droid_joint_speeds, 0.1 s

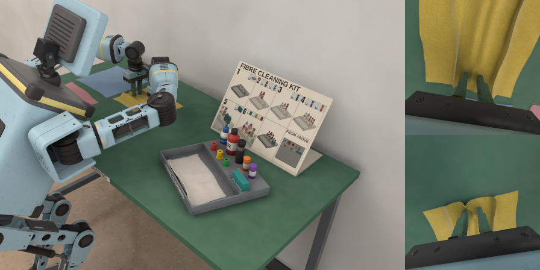R joints 137 17 -91 76 -81 94 -31, 591 -70 13, 0 0 -100, -100 -1 0, 21. L joints 136 23 -90 81 98 -95 -31, 591 115 13, 0 0 -100, -100 -2 0, 21. Torso joints 251. Base. Camera -329 -1303 920, 57 60 -56, 75 -66 6

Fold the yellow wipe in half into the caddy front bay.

[0.01, -0.04, 0.01, -0.08, 0.01, 0.02, -0.04, 0.87, 0.00, 0.01, 0.00, 0.02, -0.01, 0.01, 0.01, 0.88, 0.000, 0.000, 0.000, 0.00]
